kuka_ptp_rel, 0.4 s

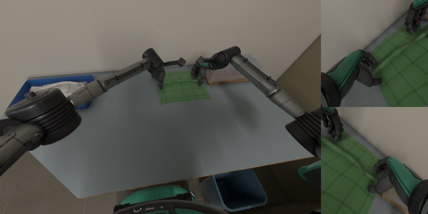R joints 50 45 -40 80 53 -58 14, 628 -289 18, -2 7 -100, 99 13 -1, 52, tips 15 11 124, 21 78 125, 4 79 125, -12 79 122, -28 81 109. L joints 74 1 -76 57 38 -60 54, 628 -99 18, -2 -8 -100, -99 16 0, 54, tips 15 -12 125, 21 -79 125, 4 -81 126, -12 -79 122, -27 -80 110. Torso joints 247. Base. Head -9 46. Camera 131 -12 471, 60 -10 -80, -15 -99 2

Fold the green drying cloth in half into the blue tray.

R: PTP_REL {A1 0.60, A2 -0.79, A3 -0.15, A4 -1.22, A5 -0.34, A6 0.43, A7 -0.52}
R: GRIP(38.3)
R: SET_thumb({thumb_x 0.0, thumb_y 4.8, thumb_z 0.0})
R: SET_index({index_x 0.0, index_y -4.2, index_z 0.0})
R: SET_middle({middle_x 0.0, middle_y -4.8, middle_z 0.0})
R: SET_ring({ring_x 0.0, ring_y -4.2, ring_z 0.0})
R: SET_little({little_x 0.0, little_y -4.0, little_z 0.0})
L: PTP_REL {A1 0.21, A2 -1.04, A3 0.16, A4 -2.17, A5 0.11, A6 1.04, A7 -0.85}
L: GRIP(38.9)
L: SET_thumb({thumb_x 0.0, thumb_y -5.1, thumb_z 0.0})
L: SET_index({index_x 0.0, index_y 4.7, index_z 0.0})
L: SET_middle({middle_x 0.0, middle_y 7.0, middle_z 0.0})
L: SET_ring({ring_x 0.0, ring_y 4.8, ring_z 0.0})
L: SET_little({little_x -0.1, little_y 4.7, little_z 0.0})
